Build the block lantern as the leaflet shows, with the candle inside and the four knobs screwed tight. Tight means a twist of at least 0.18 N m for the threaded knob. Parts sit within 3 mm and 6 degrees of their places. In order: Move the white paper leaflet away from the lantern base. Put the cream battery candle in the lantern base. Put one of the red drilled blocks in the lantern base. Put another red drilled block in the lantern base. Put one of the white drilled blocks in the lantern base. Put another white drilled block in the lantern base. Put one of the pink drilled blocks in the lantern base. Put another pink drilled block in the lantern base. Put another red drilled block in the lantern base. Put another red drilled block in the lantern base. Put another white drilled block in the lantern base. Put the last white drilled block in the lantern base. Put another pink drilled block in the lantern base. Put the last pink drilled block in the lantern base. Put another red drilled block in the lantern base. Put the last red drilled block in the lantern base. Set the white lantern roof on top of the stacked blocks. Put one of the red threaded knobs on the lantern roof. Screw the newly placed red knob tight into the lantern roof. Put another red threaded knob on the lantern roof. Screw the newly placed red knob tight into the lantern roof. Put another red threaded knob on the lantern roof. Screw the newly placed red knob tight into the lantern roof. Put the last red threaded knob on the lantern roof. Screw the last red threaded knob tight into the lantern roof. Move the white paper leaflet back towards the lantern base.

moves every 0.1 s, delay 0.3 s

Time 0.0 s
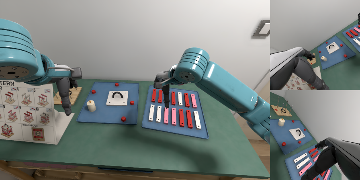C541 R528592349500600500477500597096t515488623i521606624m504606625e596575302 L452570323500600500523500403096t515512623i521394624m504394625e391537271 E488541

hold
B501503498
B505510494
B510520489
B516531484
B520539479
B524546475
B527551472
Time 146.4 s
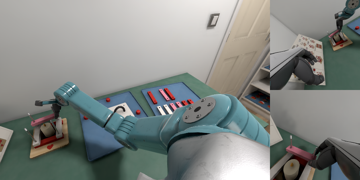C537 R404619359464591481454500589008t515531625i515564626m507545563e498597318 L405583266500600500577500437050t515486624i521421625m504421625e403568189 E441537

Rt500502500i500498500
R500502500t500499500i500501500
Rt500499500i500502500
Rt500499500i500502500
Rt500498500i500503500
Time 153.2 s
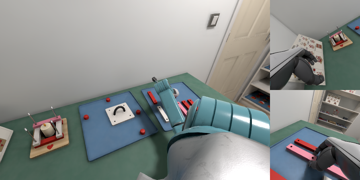C537 R552634407487591539595500530008t515530624i516562625m506544571e551609312 L406583266500600500577500437050t515486624i521421625m504421625e403568189 E441537

Ri502487496m500500497
hold
Rm500500497
hold
Rm500500497
R500498500
R499488500
R496476500500498500500
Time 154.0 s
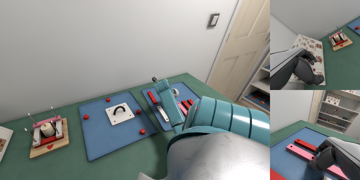C537 R552634407487591539595500530008t515530624i515562625m506544565e551609312 L406583266500600500577500437050t515486624i521421625m504421625e403568189 E441537

R484471497500494500500
R470472495501489500500e501498504
R459476493501485500500e499499503
R454480492500483500500e496500503
R451482492500482501500e493500504
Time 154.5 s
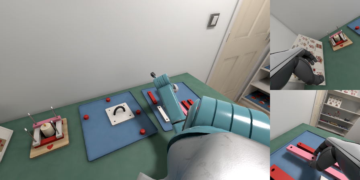C537 R549626407486591538594500534008t515530624i515562625m506544563e550609313 L405583266500600500577500437050t515486624i521421625m504421625e403568189 E441537

R450482492500482501500e491499506
R450481492501482501500e490498508
R450481491501482501500e489497509
R450482490500482501500e488496509
R451484489500481501500e487496510
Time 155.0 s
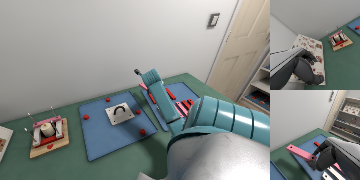C537 R521614401474591533578500563008t515530624i515562625m506544563e548608315 L406583266500600500577500437050t515486624i521421625m504421625e403568189 E441537

R451485486500481502500e487497509
R451486484500481502500
R452486482501481501500
R453488479501481501500
R453490476500480502500
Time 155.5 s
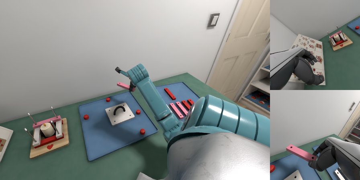C537 R494605394463590522552500585008t515530624i515562625m506544563e541606320 L406583266500600499577500437050t515486624i521421625m504421625e403568189 E441537

R454491474500480502500
R456493472500480501500
R457494470500480501500e486498502
R457495468500481501500e486498501
R458497466499481502500e485499499
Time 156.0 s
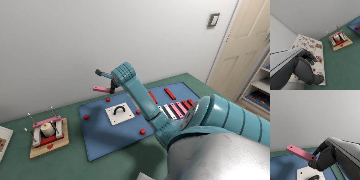C537 R469599381456589509519500598008t515530624i515562625m506544563e533606322 L406583266500600500577500437050t515486624i521421625m504421625e403568189 E441537

R459497465499481502500
R460498465500481501500
R460498466500481501500
R459498466499481502500
R460499468500484501500
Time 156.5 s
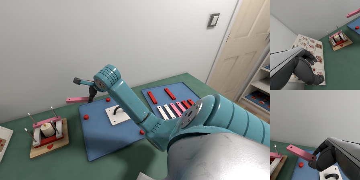C537 R447597363454589492484500599008t515530624i515562625m506544563e524605322 L406583266500600499577500437050t515486624i521421625m504421625e403568189 E441537

R462500471500487501500
R464502475500492501500
R467503480500495501500
R471503484
R477503488
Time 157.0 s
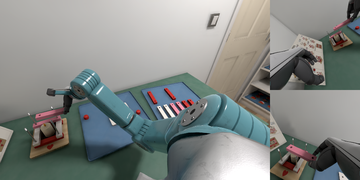C537 R426597345457588479456500590008t515530624i515562625m506544563e513604320 L406583266500600500577500437050t515486624i521421625m504421625e403568189 E441537

R487502494
R496501498
hold
hold
hold
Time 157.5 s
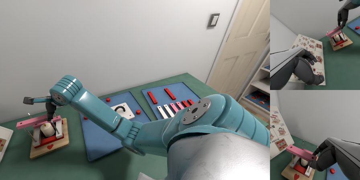C537 R415599339458588478454500589008t515530624i515562625m506544563e504602316 L406583266500600500577500437050t515486624i521421625m504421625e403568189 E441537

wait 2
R499504501499500498500
R498508502499500496500
R498509501
R499508500500501498500
R500508500
R500507500500500500500
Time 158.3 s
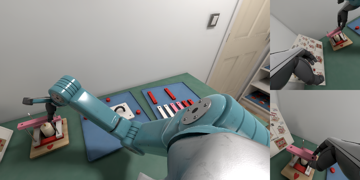C537 R414601339460589477454502589008t515530624i515562625m506544563e503602316 L406583266500600500577500437050t515486624i521421625m504421625e403568189 E441537

hold
R500501500
hold
hold
hold
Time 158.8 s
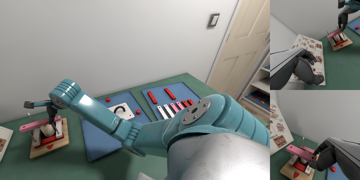C537 R414604339461589478454502589008t515530624i515562625m506544563e504602316 L406583266500600500577500437050t515486624i521421625m504421625e403568189 E441537

R499505500t502511497i502490497m500501499
R499510501500499500500t501510498i501492498
R499514501t501508498i501493498
R500516501t501507498i501494498
R500516500i501495499
R500517500t501507498
R499517500
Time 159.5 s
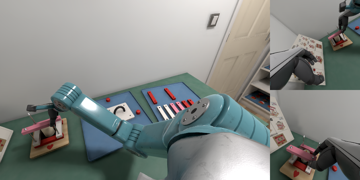C537 R414608339461589477453502588009t515529624i515562625m506545562e505603315 L405583266500600500577500437050t515486624i521421625m504421625e403568189 E441537

R499516501t500506499i500495499m500500501
R500517500t501506499
R500517500i500496499
R500516500
R500515500m500500501e505502500
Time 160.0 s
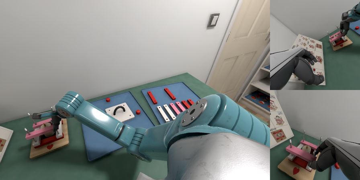C537 R414617339461589477453502588010t515529624i515562625m506545563e508606313 L405583266500600500577500437050t515486624i521421625m504421625e403568189 E441537

R499512500
R500509500t500505499i500497499
R500505500t500501500i500499500
Rt500499500i500501500m500500499
Rt500498500i500501500
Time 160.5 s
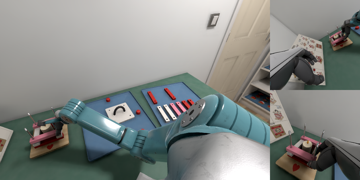C537 R414624339461589477453502588009t515529624i515562625m506545563e511607312 L406583266500600500577500437050t515486624i521421625m504421625e403568189 E441537

Rt500498500i500502500
Rt500498500i500503500
Rt500498500
Rt500499500i500503500m500500503
Rm500499506
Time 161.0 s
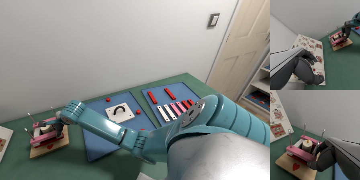C537 R414625339461589477453502588013t515527624i515564625m506545563e511608311 L406583266500600500577500437050t515486624i521421625m504421625e403568189 E441537

Ri500502500m500500507
Rm500499506
Rm500501504
Rm500500502
Rm500500502
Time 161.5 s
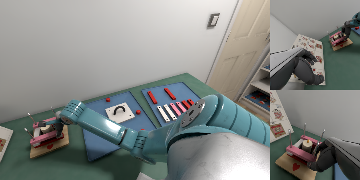C537 R414625339461589477453502588016t515525624i515568625m506544569e511608311 L406583266500600500577500437050t515486624i521421625m504421625e403568189 E441537

Rm500500502
hold
Rm500500502
R501499501
R509495504
R517489509
R522479511
R524470512500499500500t500501500
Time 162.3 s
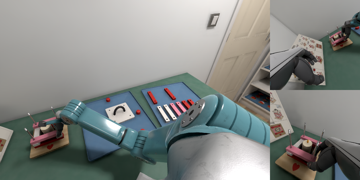C537 R415625339461589477453502588016t515525624i515568625m507544574e511608312 L406583266500600500577500437050t515486624i521421625m504421625e403568189 E441537

R531471512501496498500i500499500
R539479513502493497500
R546491513503489497500
R549499513504487496500
R551503513505486496500t500499500
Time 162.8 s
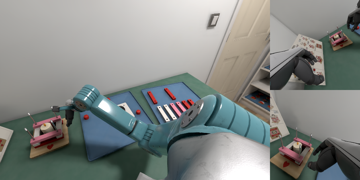C537 R428613345463590477450502587015t515526624i515568625m507544574e518607318 L406583266500600500577500437050t515486624i521421625m504421625e403568189 E441537

R551504513504487496500
R551505513504487496500
R550505512504486496500
R550505512504486496500
R551504513504487496500
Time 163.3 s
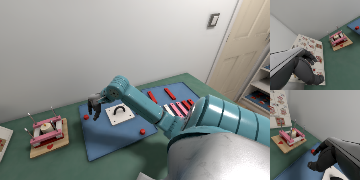C537 R455613353474594477432499573015t515526624i515568625m507544574e542604324 L406583266500600500577500437050t515486624i521421625m504421625e403568189 E441537

R551504513505487496500
R551505512505487496500
R551505512505487497500
R551505512505487497500
R551506512505487497500
